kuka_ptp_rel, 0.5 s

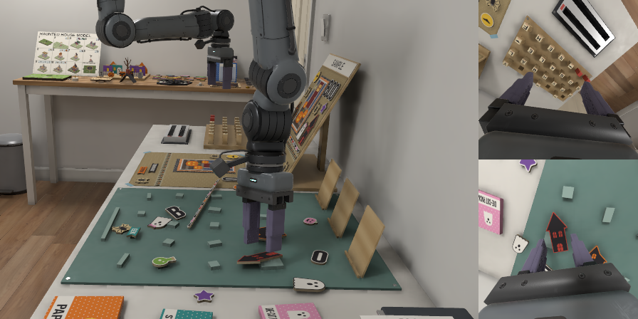R joints -32 76 -43 91 -18 -22 77, 59 -561 844, -8 -15 -99, -12 98 -14, 48. L joints 0 0 2 101 0 -101 -2, 430 259 993, 0 0 -100, 0 100 0, 94. Torso joints 739. Base. Camera -387 -1173 1214, 52 81 -29, 85 -53 4

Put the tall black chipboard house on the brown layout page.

R: PTP_REL {A1 2.09, A2 -3.82, A3 -0.21, A4 -4.65, A5 -0.98, A6 0.69, A7 -2.63}
